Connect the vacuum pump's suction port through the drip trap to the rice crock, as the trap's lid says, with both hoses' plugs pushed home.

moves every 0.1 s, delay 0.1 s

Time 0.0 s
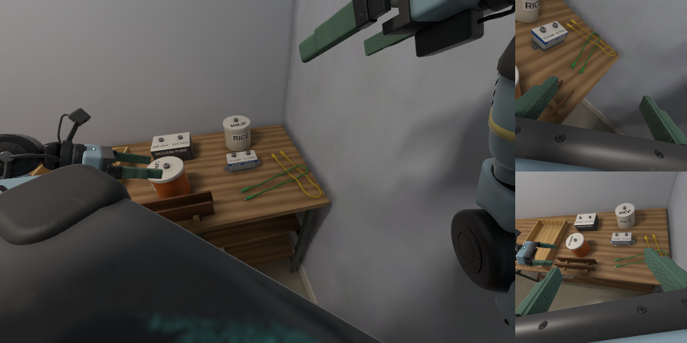C544 R529519326453556568585507553110e579561279 L440584342575550542561471426110e383605261 E529544

hold
B501501502
B503505506
B506509512
B509514518
B511519524
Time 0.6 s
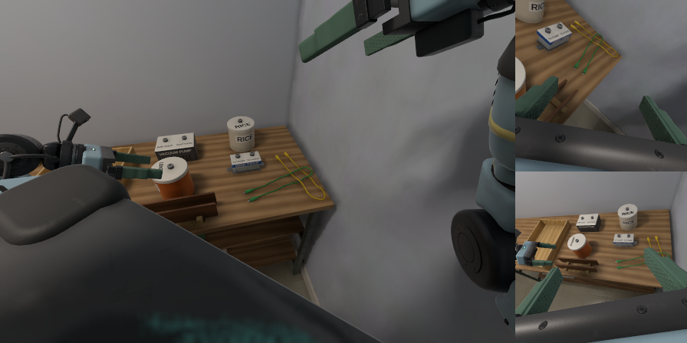C544 R529519326453556568585507553110e579561279 L440584342575550543561471426110e383605261 E529544

B514523530
B516527535
B518530539
B519533542
B520535545
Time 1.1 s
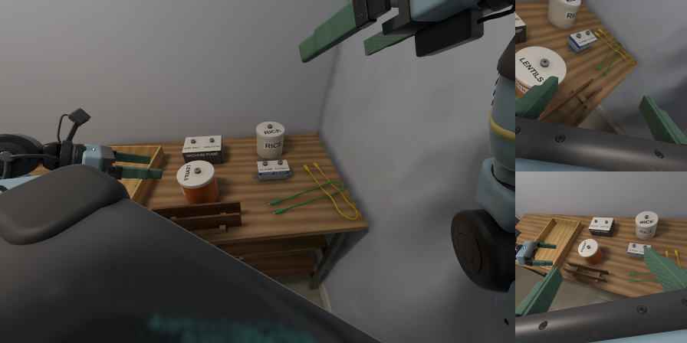C544 R528519326453556568585507553110e581561276 L440584342575550543561471426110e384605261 E529544

B521536547
B522538549
B523538549
B522538549
B521537548
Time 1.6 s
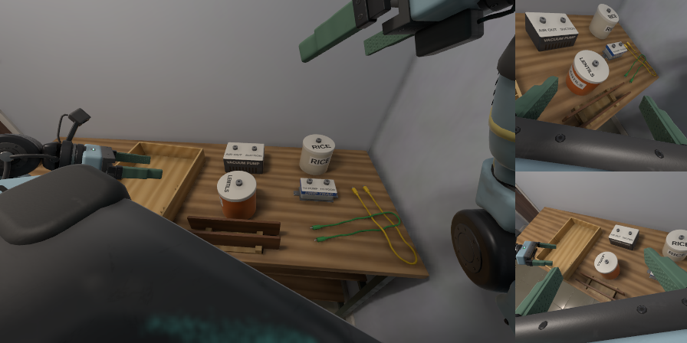C544 R528519326453556568585507553110e581561276 L440584342575550542561471426110e385605261 E529544

B521536547
B520534544
B519532541
B517528537
B515525532
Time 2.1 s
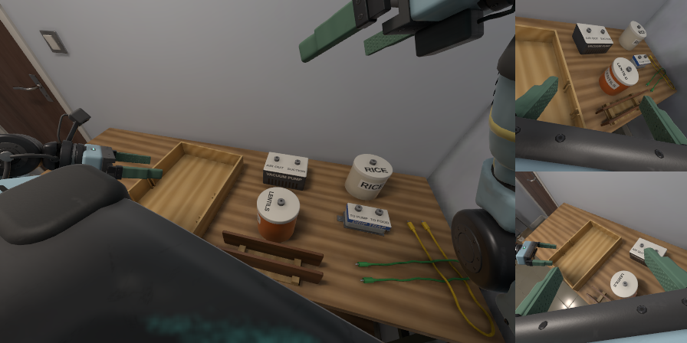C544 R528519326453556568585507553110e581561276 L440584342575550542561471426110e384605260 E529544

B512521527
B510517522
B508512516
B505507510
hold
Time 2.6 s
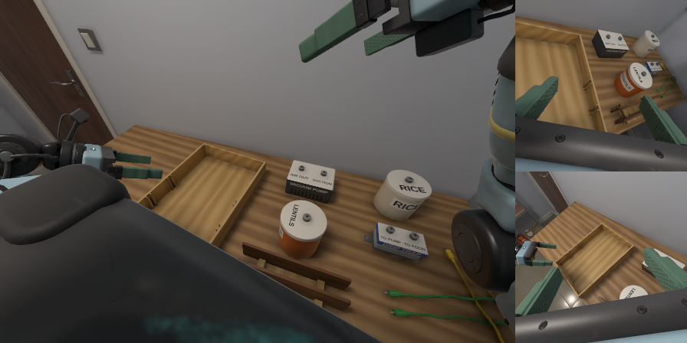C544 R529519326453556568585507553110e580561278 L440584342575550542561471426110e384605260 E529544

hold
hold
hold
hold
E498500
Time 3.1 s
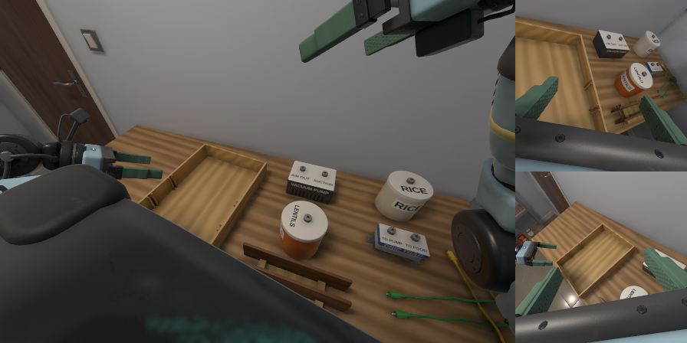C544 R529519326453556568585507553110e579561280 L440584342575550542561471426110e383605261 E529544

E483498
E454496
E420492
E391490
E374488
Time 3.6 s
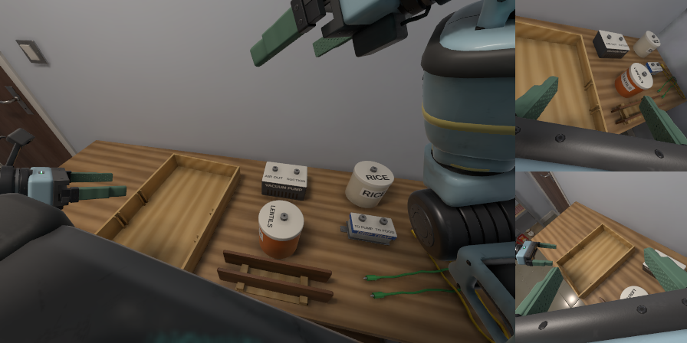C543 R507519330439556556571507570110e567561295 L417584326564550558575471441110e379605234 E516542

E373488
E389490
E419492
hold
hold
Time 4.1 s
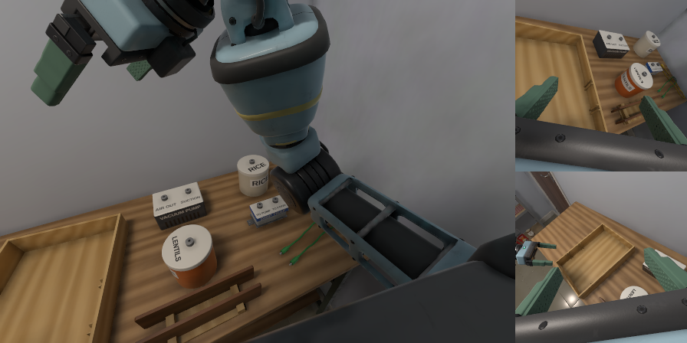C539 R450520314418556511518507598110e518562320 L378586260520550584596471495110e400606163 E481539

hold
hold
hold
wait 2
R504506502498501500460e508503505
R509514504496502499460e519508510
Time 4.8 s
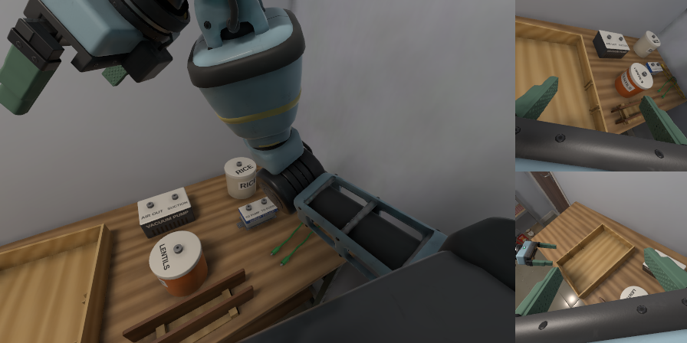C539 R448520313418556509516508598110e516562320 L377586257518550585596471497110e401606160 E480539

R517527507491504498460e532516515
R524537510487506498470e545521517
R529546513484508497500e557524517
R531548512482508496500e564520514
R531549511480509495500e558523507
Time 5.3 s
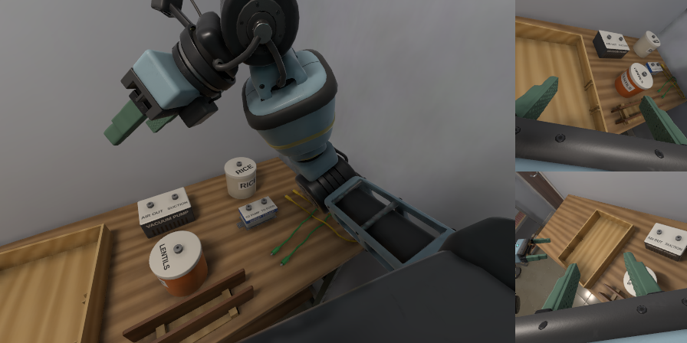C539 R460539318420560506527527592060e536571328 L377586257518550585596471497110e401606160 E480539

R531548512479511495500e545531497
R529547512480511495500
R529546512480511494500
R529547511480512493500
R528546511480513493500
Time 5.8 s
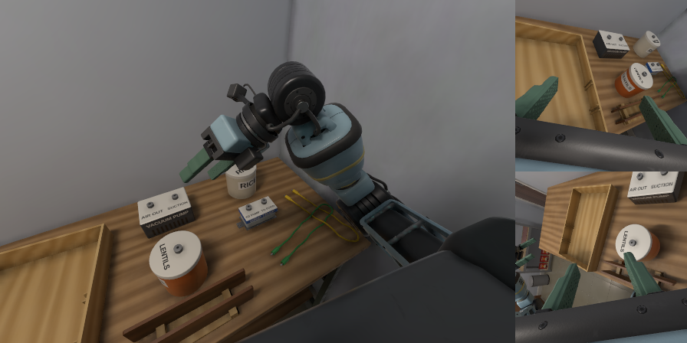C539 R478567326427569496550557565060e565591324 L377586257518550585596471497110e401606161 E480539

R528546511480514492500
R528545512480515491500e526523482
R527544511481515491500
R526545511481515491500
R526544511481515491500
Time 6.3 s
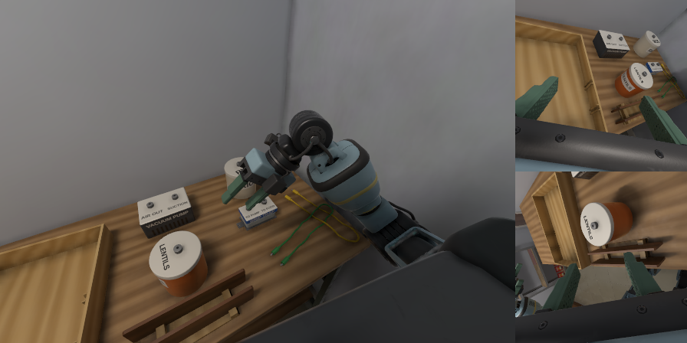C539 R491590331435575488571565528060e577601316 L378586257518550585596471497110e401606160 E480539

R526544511481516490500
R525544510482517489500
R524544510482517488500
R524543510483517488500e510508487
R524543509483518487500
